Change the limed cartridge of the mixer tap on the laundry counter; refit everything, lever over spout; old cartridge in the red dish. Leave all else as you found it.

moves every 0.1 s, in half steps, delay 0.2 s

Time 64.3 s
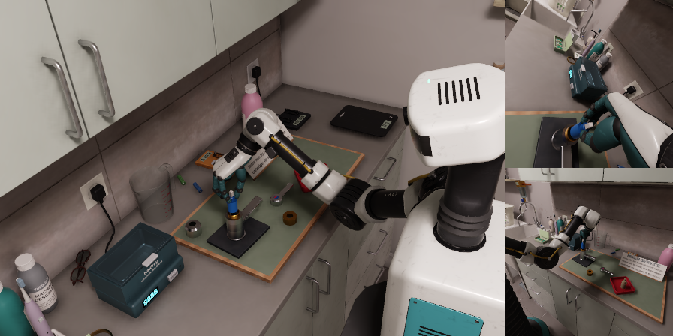C536 R470713514495600498409494460009t515531624i524556626m506555624r490543556l478542551e547696478

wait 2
R502498496500502500500
R502502496500504500500
R502504496500506500500
R502506496
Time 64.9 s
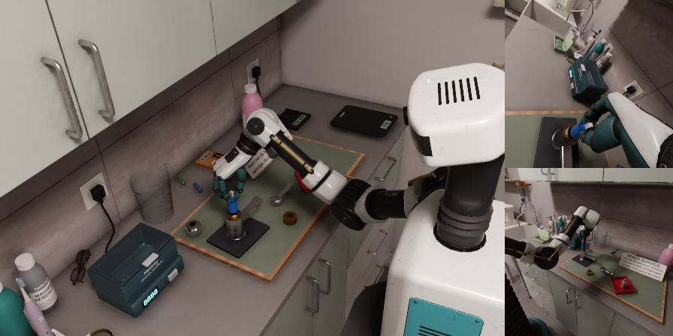C536 R470713514495600497408494461009t515531624i524556626m506555624r490543556l478542551e548696478

R502508496
R501510498
R501508498
R502508496
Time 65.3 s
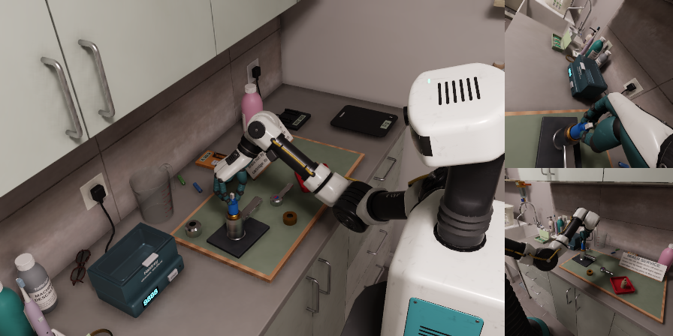C536 R470715514495600498407494463009t515531624i524556626m506555624r490543556l478542551e549697478

R502508496
R502508496
R502508496
R502508496
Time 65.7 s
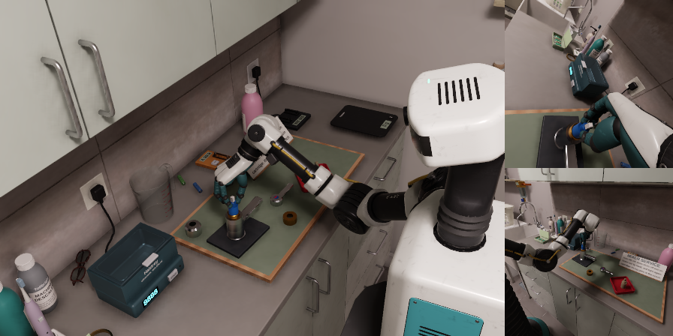C536 R470718514495600497407494463009t515531624i524556626m506555624r490543556l478542551e549698477

R501508498
R501508498
R502508496
R502506496t501517495
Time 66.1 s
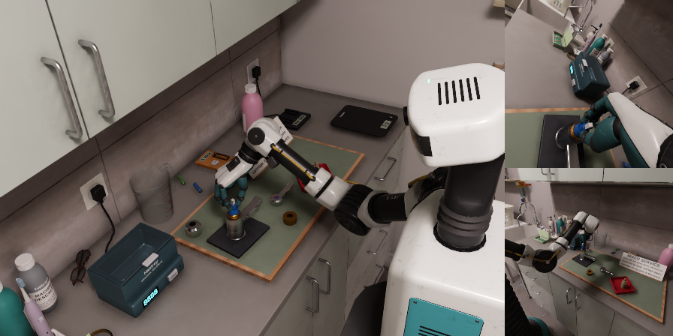C536 R470720514495600497407494463009t515531624i524556626m506555624r490543556l478542551e549699477

hold
hold
R502498496500502500500t501511497i499493497m500496498
R501498498500504500500t500502499i500498499m500499499
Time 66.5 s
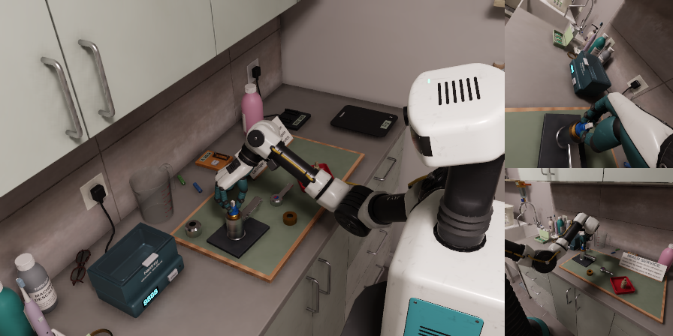C536 R470722514495600498407494463009t514532624i524556626m506555624r490543556l478542551e550699476

R501498498500502500500t500498500i500502500m500501500
R502498496500498500500t500496500i500504500m500503500
Rt500494500i500508500m500508500r500499501l500500501
R502496496t501489500i499515499m500515500r500498503l500498504
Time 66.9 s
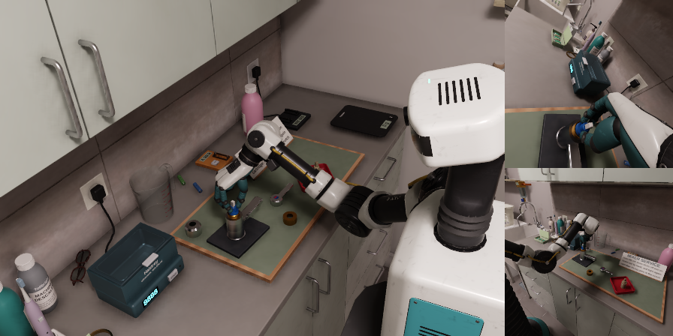C536 R470722514495600497407494464012t514530624i524557626m506556624r490543556l478542551e550699476

R501484498t501493500i499512499m500514501r500499503l500499503
R501468498t501499500i500505500m500506501r500499506l500499504
R503448497502502501500
R509440500500506500500t500496500i500506500m500505500r500500502l501498504
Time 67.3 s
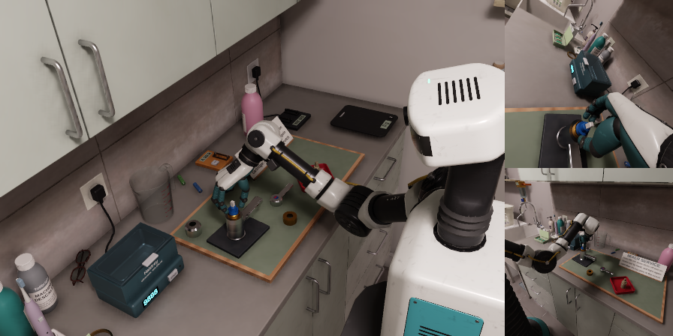C536 R470719514495600497407494463035t515521624i523571625m506571625r490541560l478541554e549698477

R520448504500516500500t500489500i500511500m500511500r500500502
R529468508501526498500t500490500r500500502l501499503
R537492510501534498500
R543502512501538498500r500500502
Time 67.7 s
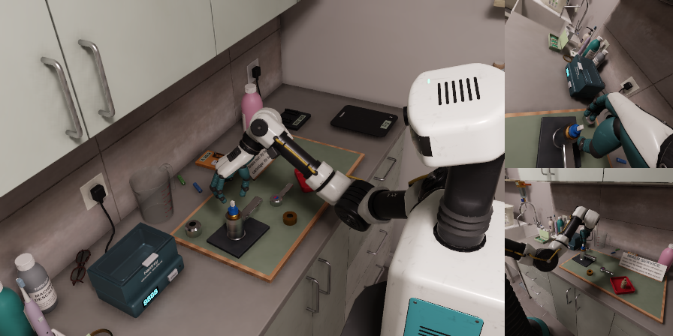C536 R473710515495600498404495473052t515514624i524580626m506580625r490541564l478539558e553698480

R545508513501538498500
R543508512500538500500r500499501
R540508513500538500500
R540508513501538498500
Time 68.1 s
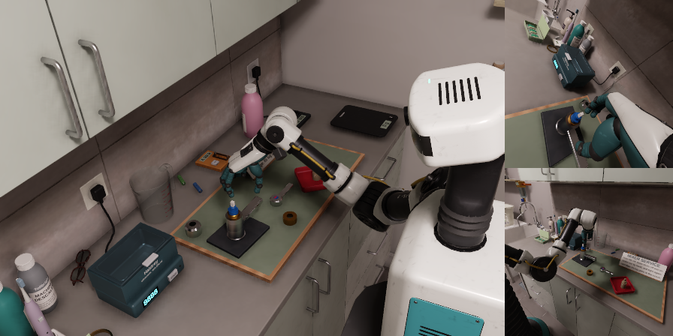C536 R482712519496600500400496499055t515512624i524582626m506582625r490541566l479539559e566701481

R542508514499538497500
R543508512499538497500
R543508512501538498500
R541508511501538498500
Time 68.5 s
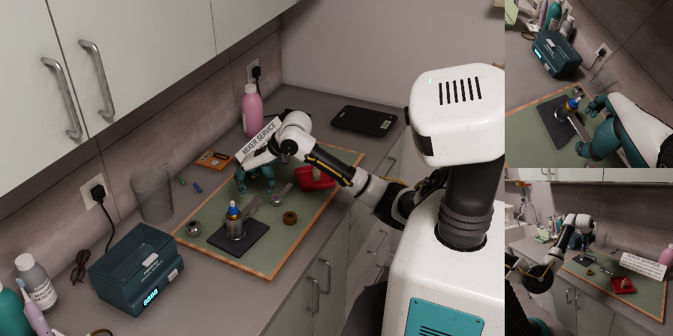C536 R490714522497600500404497526055t515512624i524582626m506582625r490540566l479539559e578701482

R542508514501538498500
R542508514499538497500
R542512514499540497500
R542518514498538499500
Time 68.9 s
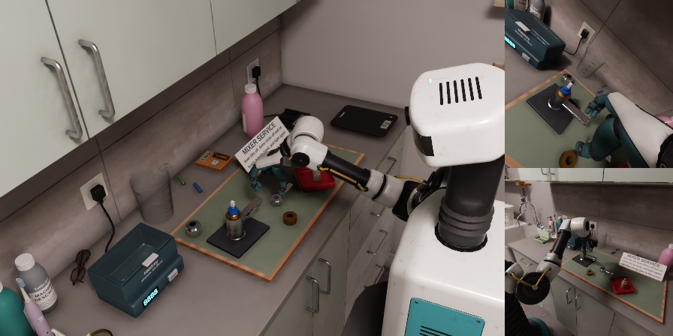C536 R499717525498600501414498551055t515512624i524582626m506582625r490540566l479539559e588700482

R538538513500536500500
R535558511501532498500
R524576506499522497500
R514578504501514498500
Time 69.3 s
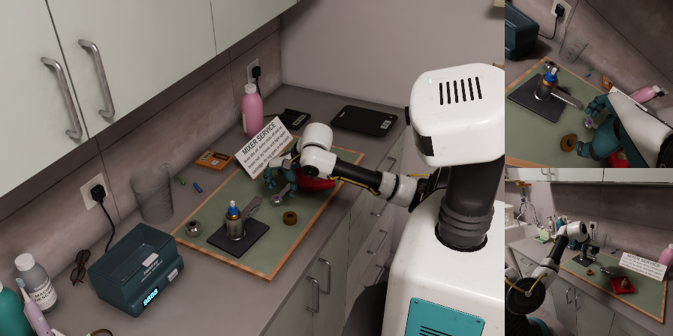C536 R507724528499600501430499571055t515512624i524582626m506582625r490540566l479539559e595701480

R504562500500506500500
R501540498
R499518497
hold
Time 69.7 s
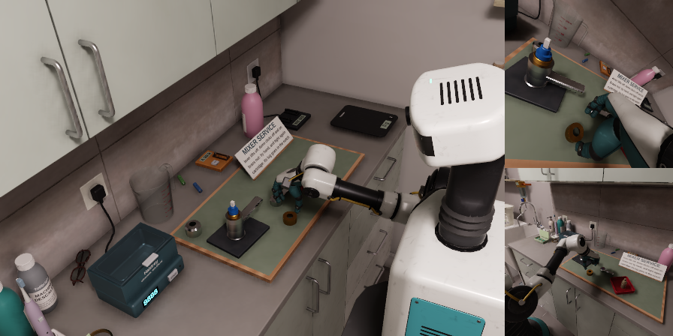C536 R509737529499600500434499575055t515512624i524582626m506582625r490540566l479539559e595707474

hold
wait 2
R498496499
R497496501
hold
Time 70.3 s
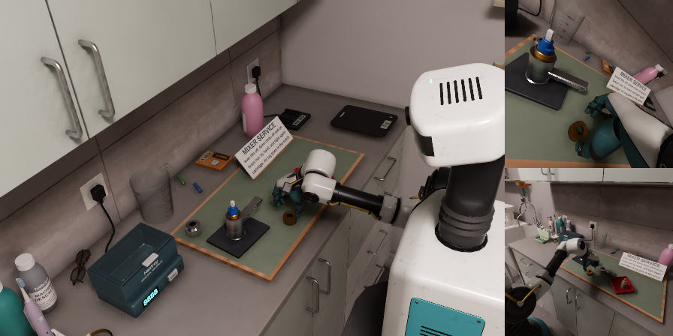C536 R509739529499600500434499575055t515512624i524582626m506582625r490540566l479539559e595708473

hold
hold
R499506497
R501516498
R503530499
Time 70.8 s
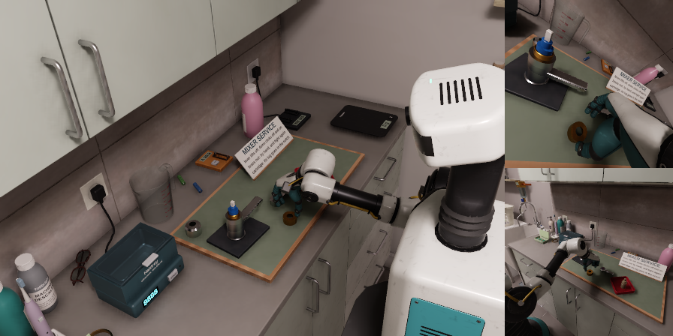C536 R509740529499600500434499575055t515512624i524582626m506582625r490540566l479539559e594708473

R503538499t500505500i500495500m500495500
R502536496
R502524496503500499500t500505500i500495500m500495500
R501510498t500504500i500494500m500495500
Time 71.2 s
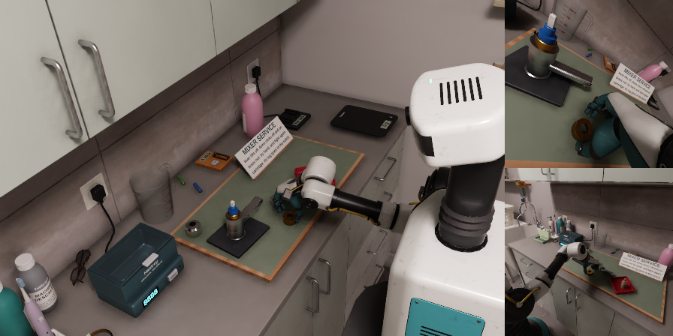C536 R509746529499600500434499575048t515515624i524578626m506578625r490540566l479539559e594711470

Rt500504500i500494500m500495500
Rt500504500i500494500m500495500
Rt500504500i500494500m500495500
Rt500499500i500499500m500495500
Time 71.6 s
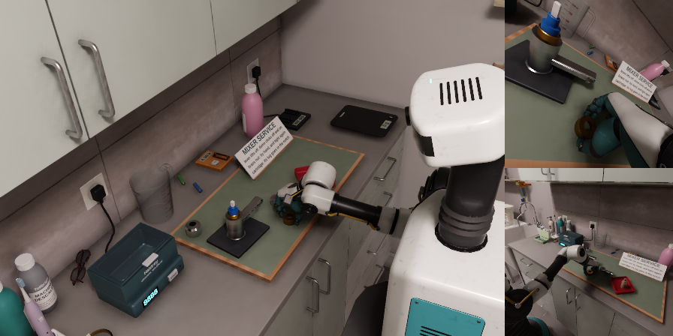C536 R509748529500600501434499575037t515519624i524571626m506571625r490540566l479539559e594711468

Rm500495500
Rt500506499i499495499m500499499
Rt501516497i499491498m500496498r500500498l500501498
Rt501518497i499491498m500496498r500500497l501500497
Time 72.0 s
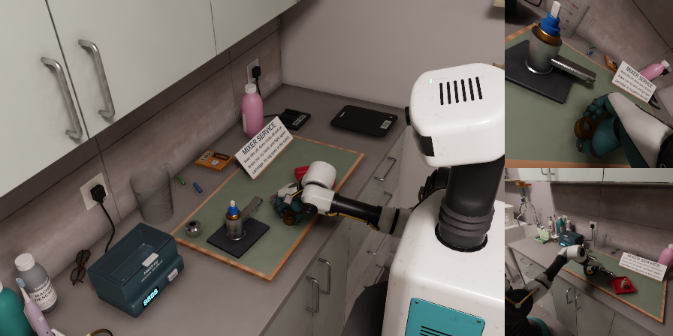C536 R509748529500600501434499575035t515519624i524569626m506569625r490540565l479539559e594711469

Rt501516497m500495498r500500497l501500497
Rt501516497i499491498m500494498r500500497l501501497
R499490497i499490498r500500497l501500498
R499480497t502517497m500493498r500500497l500500498
R499458497r500500497l500500498
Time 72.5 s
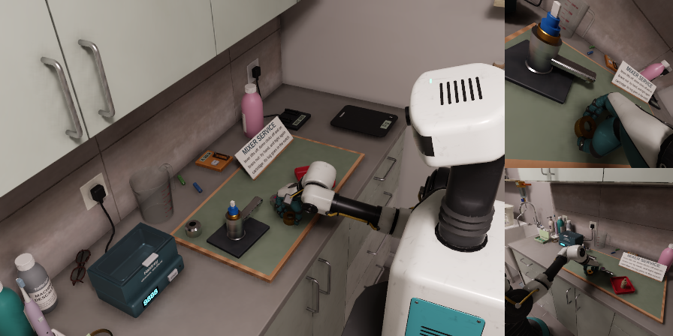C536 R509748529500600501434499575034t515520624i524569626m506569625r490540562l479540555e594711469

R497432497l500500498
R496408498t502519496i498489497r500501498l500501498
R493394497500496500500t502521495i498488497m499492497r500501498
R485392494498490499500m499491497l500501499
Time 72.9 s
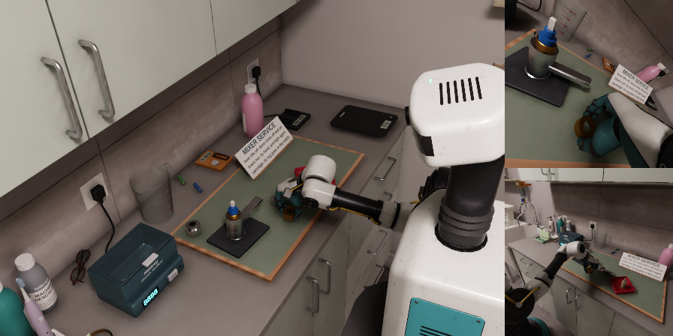C536 R509736529500600502434499575034t515520624i525569626m507569625r490540558l479540553e595707474

R475396487498482499500r500501499l500501499
R463408484500474500500
R454430480500468500500
R448454479500464500500m500492497r499501499
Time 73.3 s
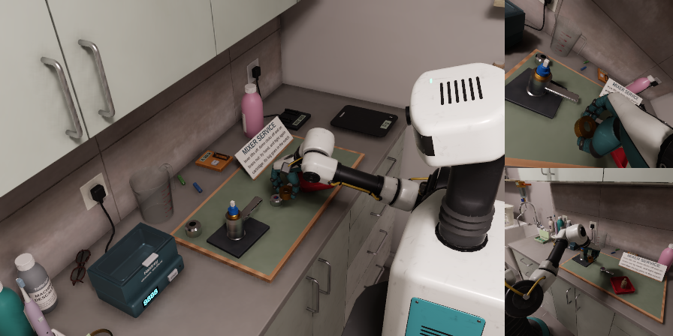C536 R506718528500600501428499569034t515520624i524569626m506568625r490541557l478541551e592698483

R448474479500464500500
R448488479500464500500
R449494477500462500500
R449496477500462500500
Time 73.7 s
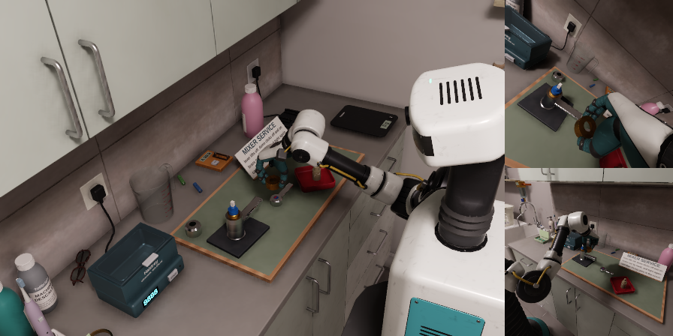C536 R496710524500600501413499549034t515520624i524569626m506568625r490542556l478541551e579701482

R449496477499462502500
R447498477499464502500
R449498477500464500500
R449496477500462500500
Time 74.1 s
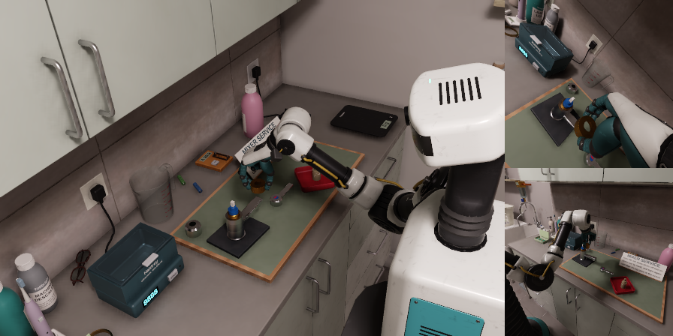C536 R484710520499600500402499522034t515520624i524569626m506568625r490542556l478541551e566703479

R451496478502462501500
R454496480502466501500
R462500481500472500500
R473504486500480500500
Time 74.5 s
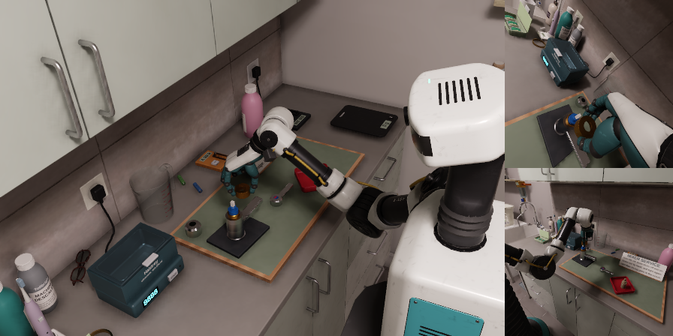C536 R475710516499600500400499498034t515520624i524569626m506568625r490542556l478541551e552701476

R484512491500488500500
R495512496
hold
hold
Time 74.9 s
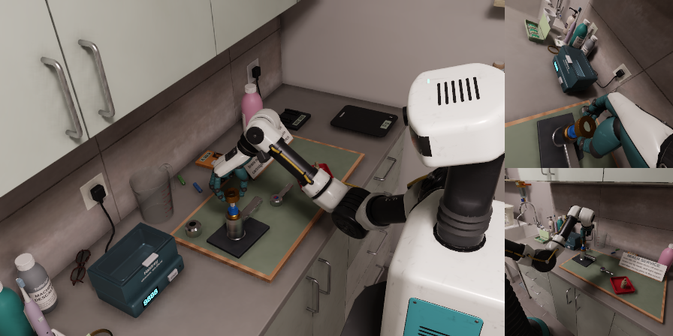C536 R469713514499600500401499485034t515520624i524569626m506568625r490542556l478541551e548700475

R502496496
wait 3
R502496496
hold
hold
